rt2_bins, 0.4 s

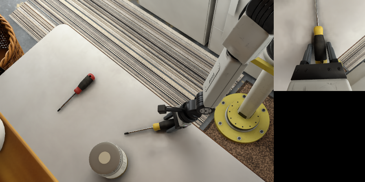R 542 -150 19, 51 -38 -77, -60 -80 0, 40. Camera 719 50 927, -20 -38 -90, -68 72 -15

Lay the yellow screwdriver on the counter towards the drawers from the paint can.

0 129 127 138 127 127 127 255
